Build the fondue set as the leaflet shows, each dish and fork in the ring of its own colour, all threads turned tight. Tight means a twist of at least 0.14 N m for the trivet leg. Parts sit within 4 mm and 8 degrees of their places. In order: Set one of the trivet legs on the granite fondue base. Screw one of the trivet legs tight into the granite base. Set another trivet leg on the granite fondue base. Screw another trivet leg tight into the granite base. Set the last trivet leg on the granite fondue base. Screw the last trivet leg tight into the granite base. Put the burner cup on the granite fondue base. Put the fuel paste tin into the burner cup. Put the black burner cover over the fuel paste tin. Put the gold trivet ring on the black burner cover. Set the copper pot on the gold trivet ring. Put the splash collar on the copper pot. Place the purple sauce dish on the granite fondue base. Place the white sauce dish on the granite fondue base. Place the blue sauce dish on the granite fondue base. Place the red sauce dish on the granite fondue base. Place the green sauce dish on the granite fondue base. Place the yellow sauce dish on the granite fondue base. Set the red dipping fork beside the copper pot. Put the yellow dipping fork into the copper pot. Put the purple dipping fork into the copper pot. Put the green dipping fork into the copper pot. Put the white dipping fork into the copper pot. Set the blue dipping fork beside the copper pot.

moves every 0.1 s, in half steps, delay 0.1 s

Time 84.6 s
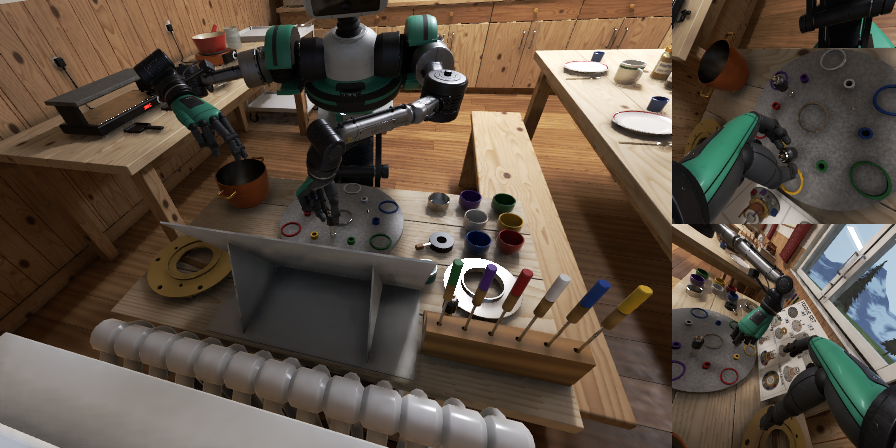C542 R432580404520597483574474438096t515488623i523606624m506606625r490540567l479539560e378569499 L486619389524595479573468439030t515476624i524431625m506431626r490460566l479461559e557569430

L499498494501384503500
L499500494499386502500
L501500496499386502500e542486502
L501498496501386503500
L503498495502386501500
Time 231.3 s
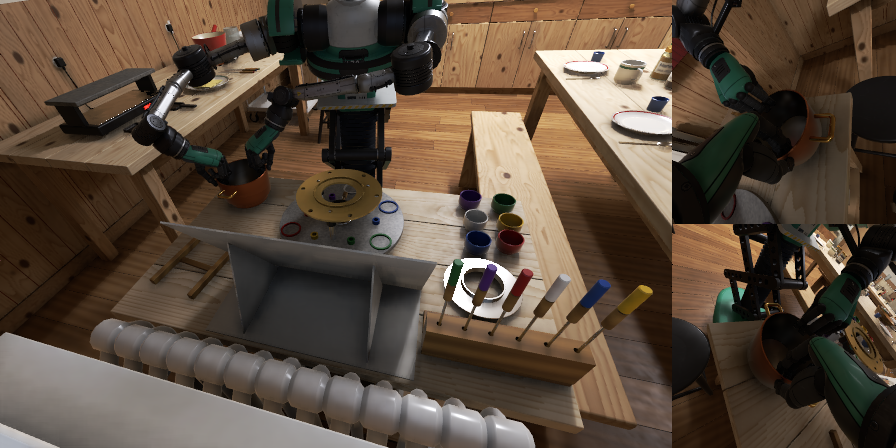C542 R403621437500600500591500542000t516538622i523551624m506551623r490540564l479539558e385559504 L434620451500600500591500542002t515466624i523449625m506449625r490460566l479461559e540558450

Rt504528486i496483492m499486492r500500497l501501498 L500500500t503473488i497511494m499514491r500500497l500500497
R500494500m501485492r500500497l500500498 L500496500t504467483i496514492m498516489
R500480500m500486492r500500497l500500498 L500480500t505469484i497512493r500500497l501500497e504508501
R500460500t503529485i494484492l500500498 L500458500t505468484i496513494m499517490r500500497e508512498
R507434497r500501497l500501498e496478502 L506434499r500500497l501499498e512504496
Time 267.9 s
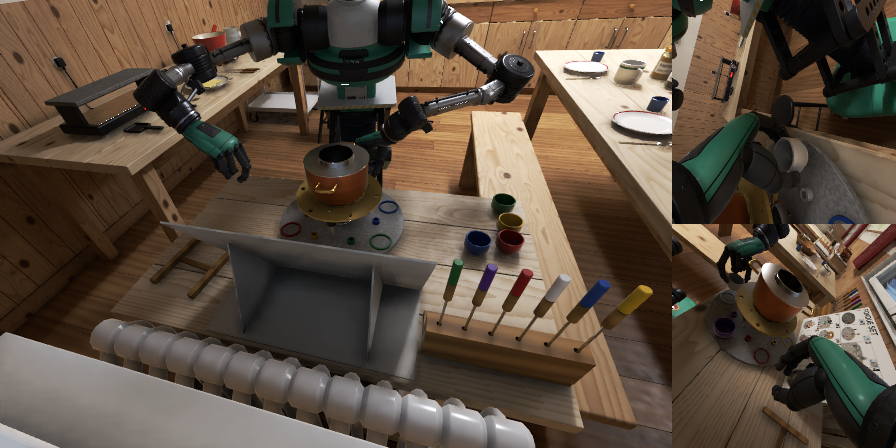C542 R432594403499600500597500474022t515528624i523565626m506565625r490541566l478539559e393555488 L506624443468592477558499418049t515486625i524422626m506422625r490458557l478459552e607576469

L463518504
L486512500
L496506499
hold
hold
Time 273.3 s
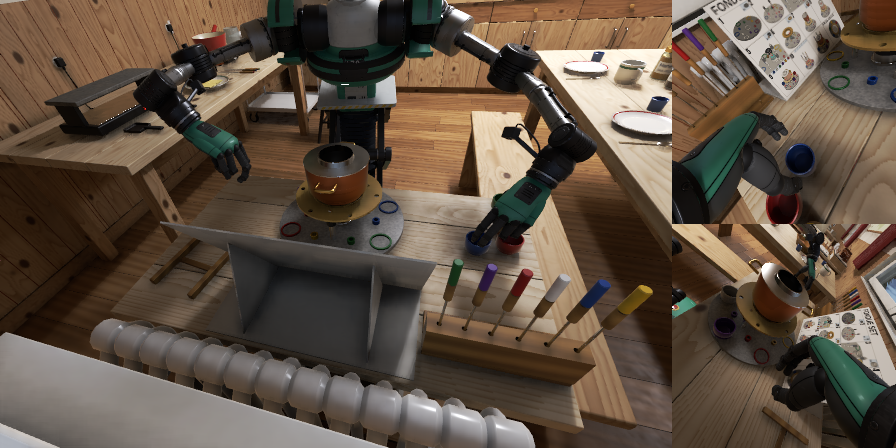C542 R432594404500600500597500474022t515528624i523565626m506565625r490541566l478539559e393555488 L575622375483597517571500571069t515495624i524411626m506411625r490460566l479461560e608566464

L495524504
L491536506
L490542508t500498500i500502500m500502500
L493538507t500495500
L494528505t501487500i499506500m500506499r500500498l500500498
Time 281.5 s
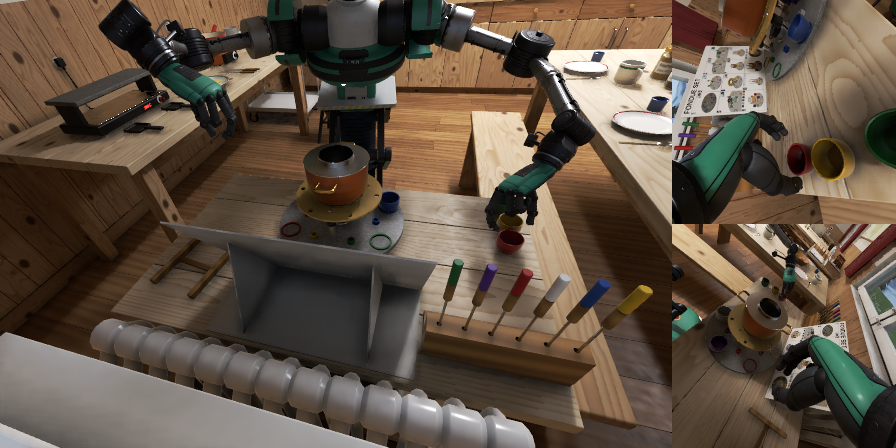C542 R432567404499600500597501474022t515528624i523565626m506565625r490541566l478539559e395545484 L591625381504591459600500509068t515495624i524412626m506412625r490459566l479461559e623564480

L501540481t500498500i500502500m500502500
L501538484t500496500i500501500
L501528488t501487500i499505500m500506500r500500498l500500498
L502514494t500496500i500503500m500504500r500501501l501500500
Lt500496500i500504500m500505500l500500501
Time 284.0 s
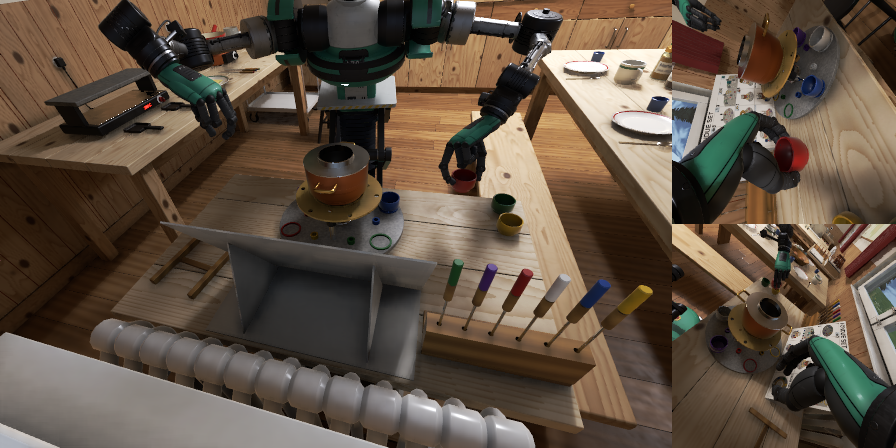C542 R432567404499600500597501474022t515528624i523565626m506565625r490541566l478539559e395545484 L562603407505591459600499509049t515486625i524421626m506423625r490457556l478458551e632552494

L405448578501502503500t500490499i500505499m500505499
L403448571t500492499i500504499m500504499
L397448565
L393448560i499505500r499500500e475508444
L391448553t500490499m500505499e462510425
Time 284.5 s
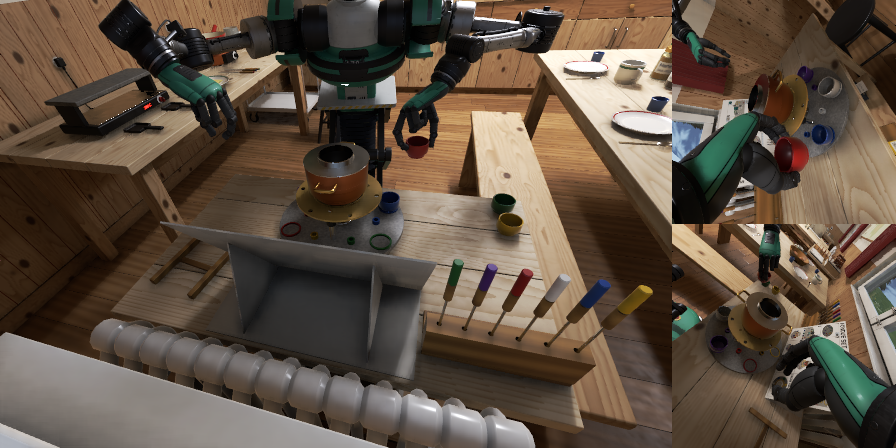C542 R432567404499600500597501474022t515528624i523565626m506565625r490541566l478539559e395545484 L536590425504591459600500508049t515487624i524421625m506423625r490457556l478458551e629553488

L389448545e449512409
L385450537e429512395
L382450531
L379448524
L380452522
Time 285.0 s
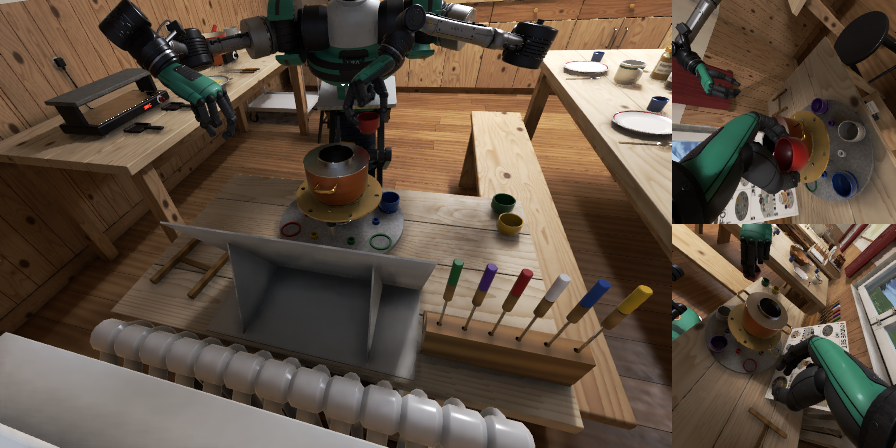C542 R432567403499600500597501474022t515528624i523565626m506565625r490541566l478539559e395545484 L506577434504591460600499508049t515486624i524421626m506423625r489457556l478459551e609554462

L376460522t500491499m500504499
L376474522t500492499e374478436
L379506521r500500501e384488454
L390540519t500491499e398506471
L419580515
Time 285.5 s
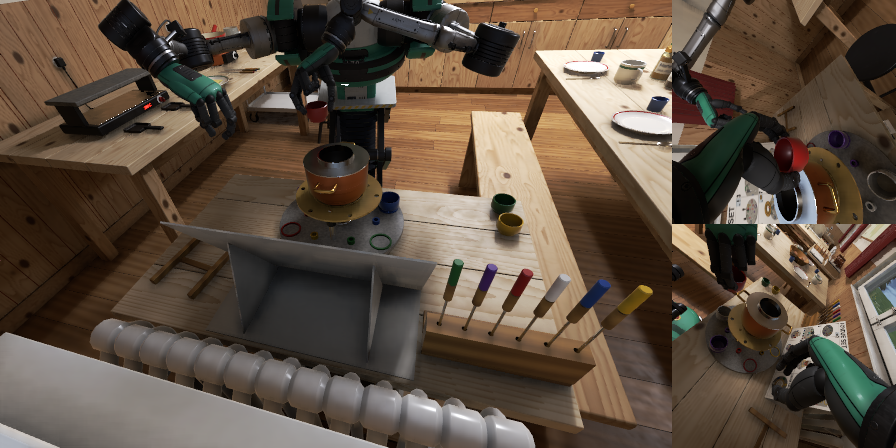C542 R432567404499600500597501474022t515528624i523565626m506565625r490541566l478539559e395545484 L475575440505591460600499509049t515487624i524422626m506423625r490458557l478458551e578551447

L447606507t500490499m501505499r500499499
L447602485499490504500
L428584463501476503500
L413570443499462502500
L411568429499452502500
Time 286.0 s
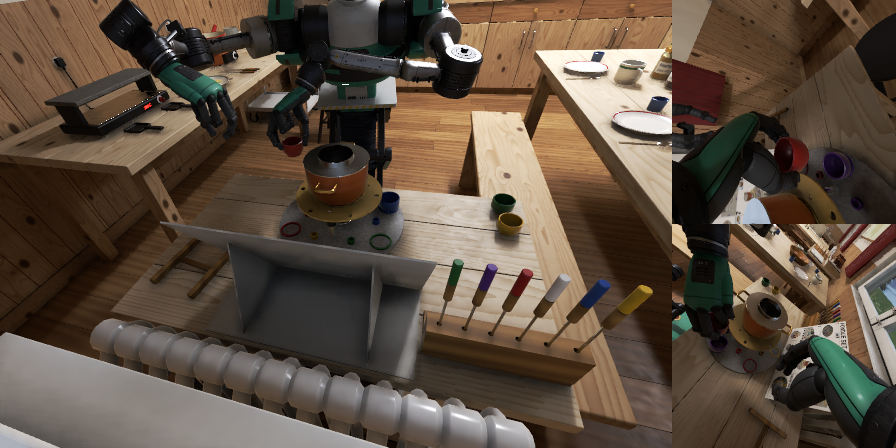C542 R432567404499600500597501474022t515528624i523565626m506565625r490541566l478539559e395545484 L458598434510591461597499524049t515487624i524422626m507423625r490457556l478458551e560562447

L424570416499444502500e389518521
L446570405499440502500e397512526
L485568395497442501500
L519566392497444501500
L541562402499452502500
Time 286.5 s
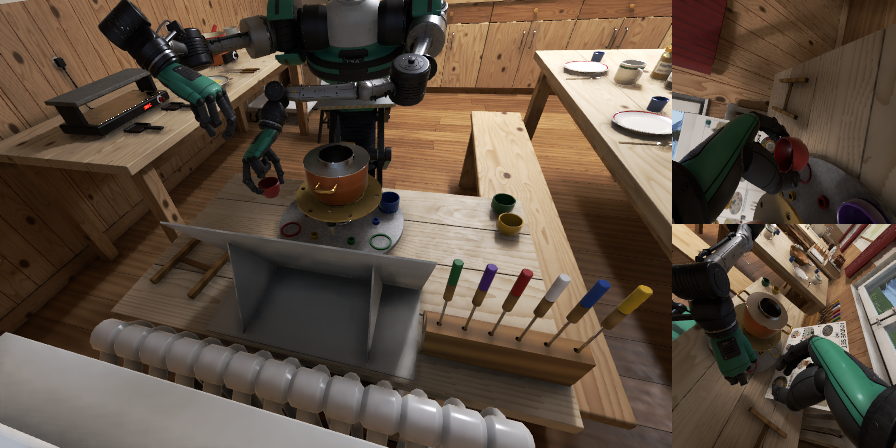C542 R432567404499600500597501474022t515528624i523565626m506565625r490541566l478539559e395545484 L448615410528591471573499568049t515487624i524422626m507423625r490457556l478458551e537566453

L545558420499462502500t501491500
L539550447499476502500
L528540473500486500500t501491499
L517522490m499504499
hold
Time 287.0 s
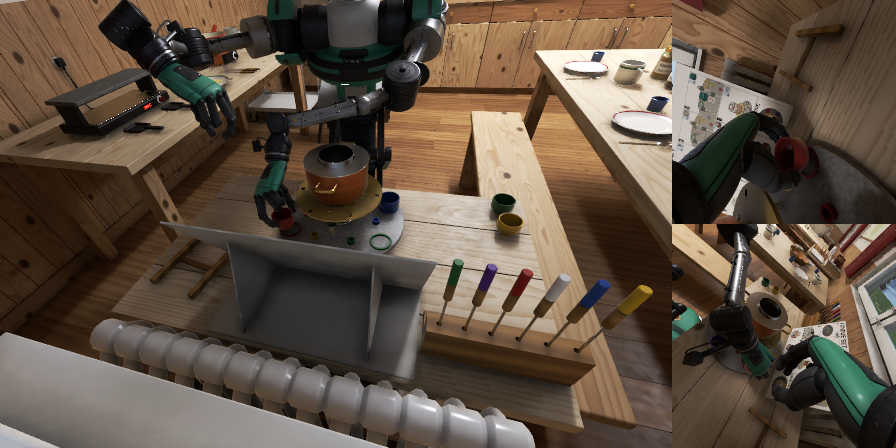C542 R432567404499600500597501474022t515528624i523565626m506565625r490541566l478539559e395545484 L456626398533591477557500582049t515487624i524422626m506424625r490457556l478458551e534570456

L503502499497500501500
hold
hold
hold
Lt499490499
hold
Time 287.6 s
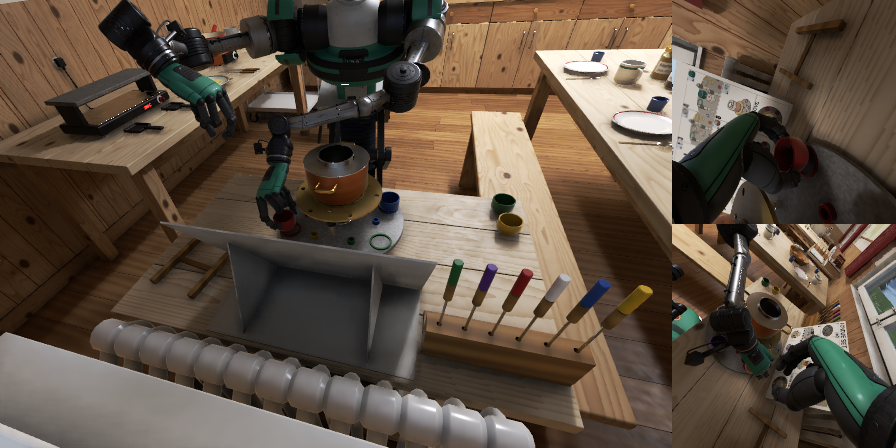C542 R432567404499600500597501474022t515528624i523565626m506565625r490541566l478539559e395545484 L456626398533591476557501582049t515487624i524422626m506424625r490457556l478458551e535570456

L503498499
hold
hold
hold
L509506504503500499500
L515514506
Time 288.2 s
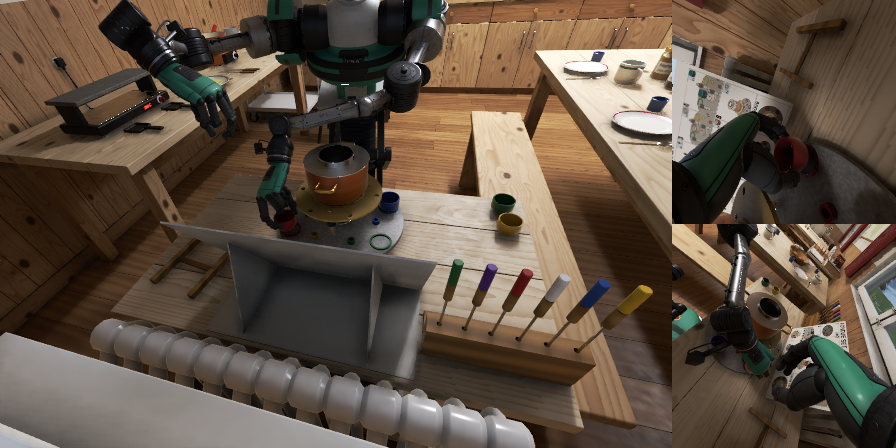C542 R432567404499600500597501474022t515528624i523565626m506565625r490541566l478539559e395545484 L457626398533591477557500582049t515486624i524422626m506423625r490457556l478458551e536570455

L513518506503500499500
L505516503
L502512501
hold
hold
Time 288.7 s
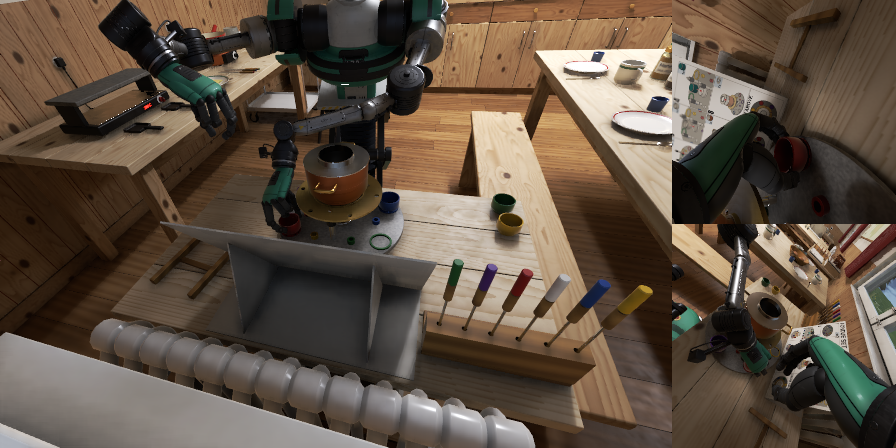C542 R432567404499600500597501474022t515528624i523565626m506565625r490541566l478539559e395545484 L459630399534592478557499582049t514486624i524422626m506423625r490457556l478458551e537572456

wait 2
Lt500495500i500502500m500502500
Lt500499500i500500501m500501500
Lt500501500i500499500m500499500
Lt500502500i500499500m500498500
Lt500502500i500498500m500498500
Lt500503500i500497500m500497500
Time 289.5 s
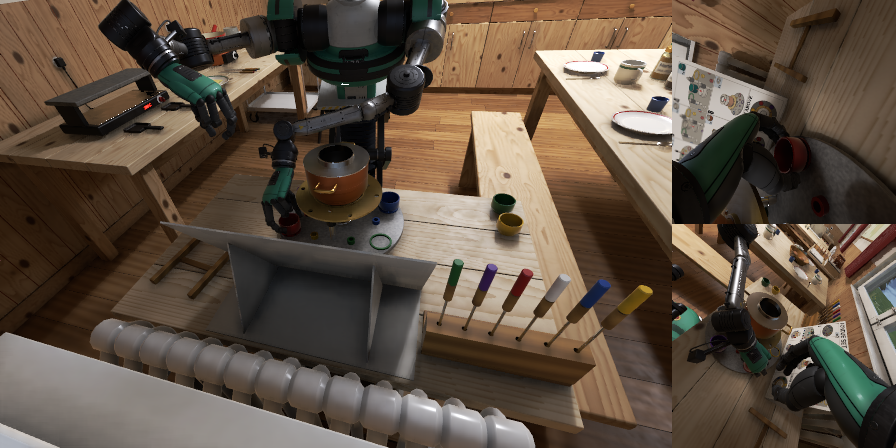C542 R432567404499600500597501474022t515528624i523565626m506565625r490541566l478539559e395545484 L459630399533592478557499582053t514489624i524420626m505422626r490457556l478458551e537572456

Lt500506500i500493500m500492500r500502503l500501502
Lt500504500i500494499r500501503l501502505
Li500497499m501495500r500502506l500501504
Lt501500500r500501504
L498490503r500500503l500500502
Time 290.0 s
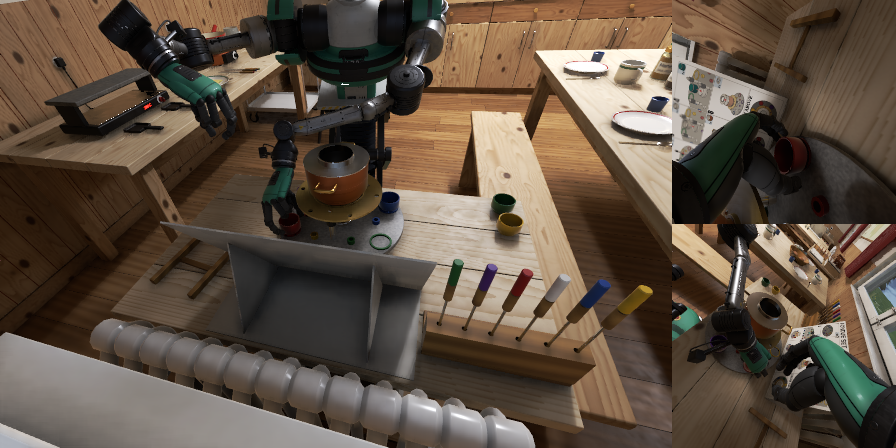C542 R432567404499600500597501474022t515528624i523565626m506565625r490541566l478539559e395545484 L459630399534592478557499582065t514494624i524413625m506413626r490459561l478460556e537572456

L493474507r500500502e497484493
L483454508t500502500i500498500m500498500r500500502
L472434502502502501500r500500502l501500502
L470414508502506504500r500500502
L481398524504508505500e512444479
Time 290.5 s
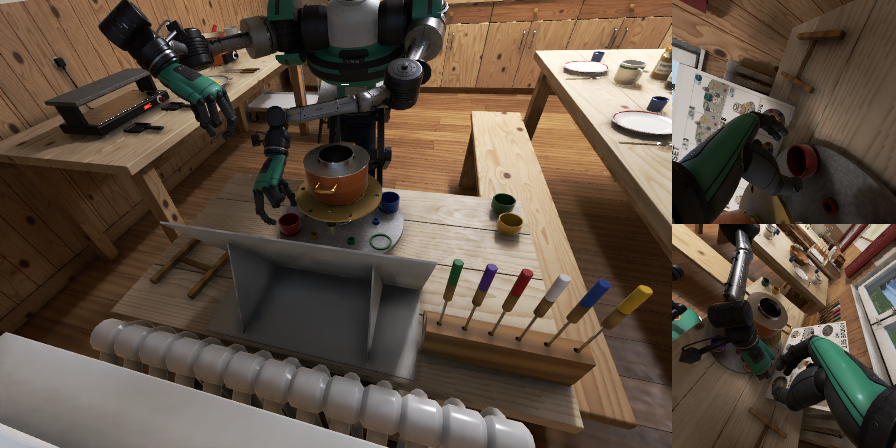C542 R432567404499600500597501474022t515528624i523565626m506565625r490541566l478539559e395545484 L453617400532592478559499581068t515495624i524412625m506412626r490459565l479460559e535566454

L506398548505510506500r500501501l500501501e541438468
L533408571505512506500e571438464
L554424591507514507500e589458469
L566434599509514508500e592476478
L569440601512514508500e588488488
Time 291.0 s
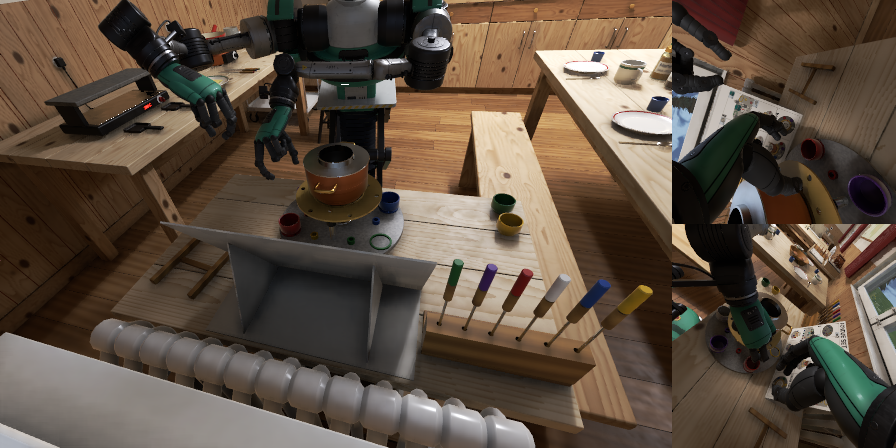C542 R432567404499600500597501474022t515528624i523565626m506565625r490541566l478539559e395545484 L461594419523595478568501574069t515495624i524412625m506411626r490460566l478461560e553554446

L571442602512514508500e582492493
L572444600510516507500e579494498
L573444599513518506500e574494502
L579440590513518506500
L588436580513518506500
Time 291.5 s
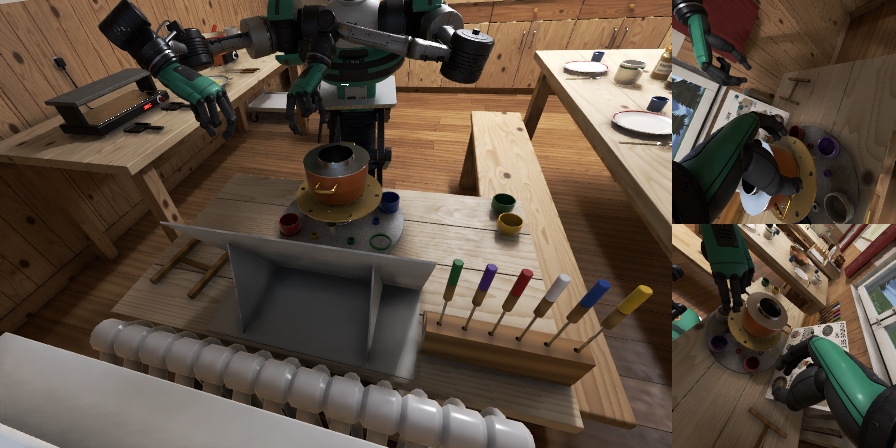C542 R432567404499600500597500474022t515528624i523565626m506565625r490541566l478539559e395545484 L480580444512598484578501563069t515495624i524412625m506411626r490460566l478461560e574552446

L597432560513518506500
L607430535515518506500
L611430508515518506500
L612432482515518506500
L610436459515520506500
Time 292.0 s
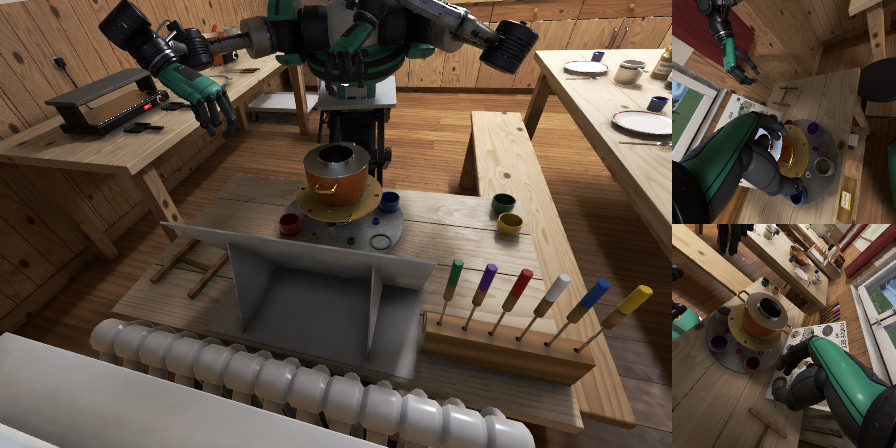C542 R432567404499600500597501474022t515528624i523565626m506565625r490541566l478539559e395545484 L506562452504600493587500549069t515495624i524412625m506411626r490460566l478461560e601552456

L607440440515520506500
L602442429514518505500
L601444424514518505500
L602450422514518505500e523490523
L605460421515518503500
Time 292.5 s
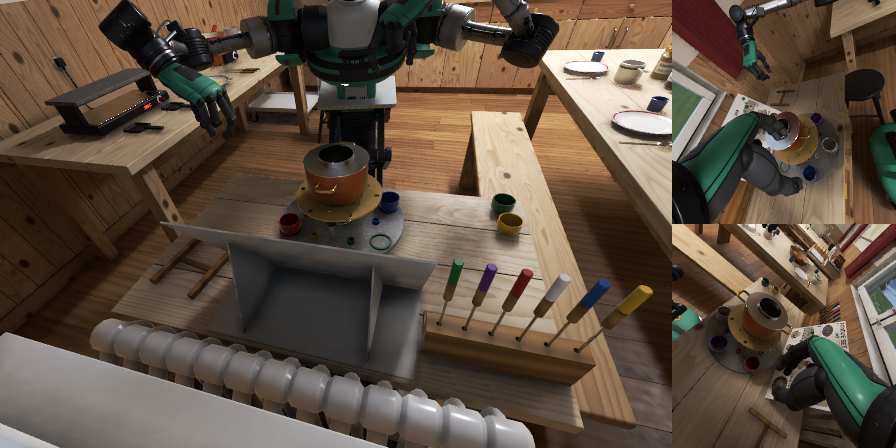C542 R432567404499600500597501474022t515528624i523565626m506565625r490541566l478539559e395545484 L530548437498600504594500534069t515495624i524412625m506411626r490460566l478461560e614552466

L604486423513516502500
L597526426512516501500
L581566439511514502500
L557600456511514502500
L531624475510514500500
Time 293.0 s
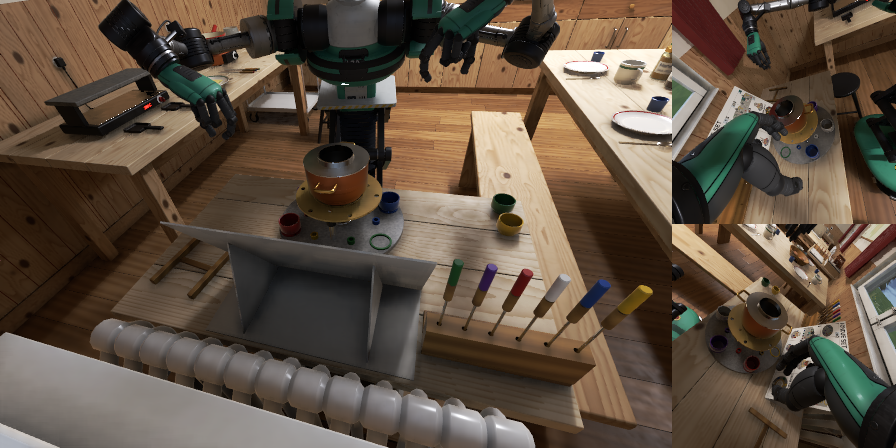C542 R432567403499600500597501474022t515528624i523565626m506565625r490541566l478539559e395545484 L554556419496599516598501519069t515495624i524412625m506411626r490460566l478461560e617556471

L514632490508512498500e511538522
L504634498507512500500e510536524
L500632500507510500500e505536521
L524620497504508501500
L564600491503504499500
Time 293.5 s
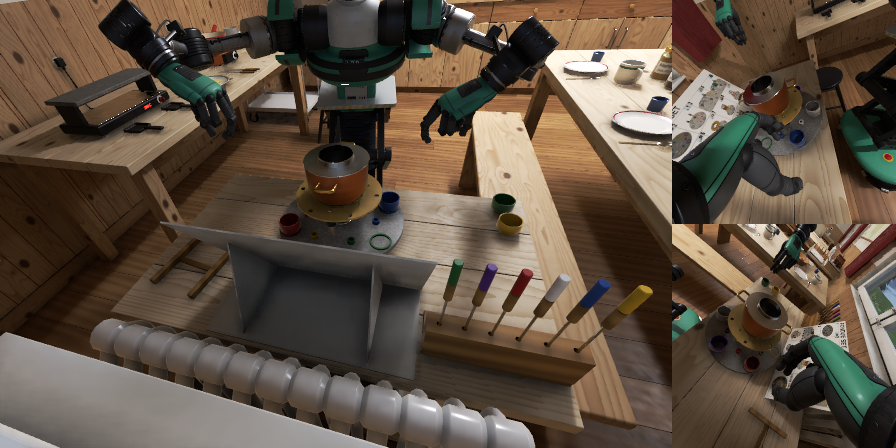C542 R432567404499600500597501474022t515528624i523565626m506565625r490541566l478539559e395545484 L557590417498597524600500509069t515495624i524412625m506411626r490460566l478461560e619565476

L598580485
L609572483
L611572484
L609574483
L603570484
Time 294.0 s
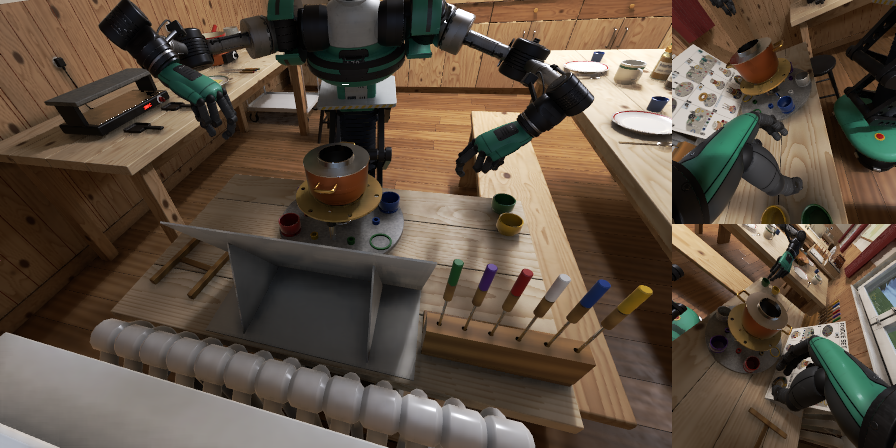C542 R432567404499600500597501474022t515528624i523565626m506565625r490541566l478539559e395545484 L584610412497597524600500509069t515495624i524412625m506411626r490460566l478461560e622568481

L595564485
L576550489
L554534491
L531518494
L512508496
